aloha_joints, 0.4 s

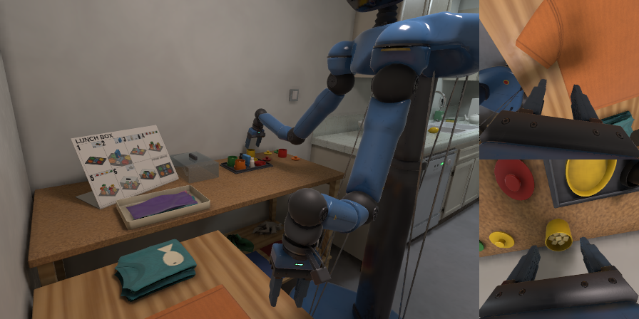R joints 56 33 77 0 -90 0, 425 -727 85, 19 -28 -94, 83 56 0, 75. L joints 46 15 102 5 -111 -128, 404 529 49, 12 1 -99, 99 10 12, 47. Torso joints 690. Base. Camera 516 1019 516, -1 -96 -29, -100 0 2
[0.809, 0.258, 1.774, 0.086, -1.935, -2.242, 0.50, 0.979, 0.581, 1.338, 0.001, -1.572, 0.004, 0.80, 0.690, 0.000, 0.000, 0.000]

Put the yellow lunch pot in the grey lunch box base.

[0.809, 0.258, 1.774, 0.086, -1.935, -2.242, 0.50, 0.978, 0.588, 1.267, 0.001, -1.508, 0.005, 0.77, 0.690, 0.000, 0.000, 0.000]
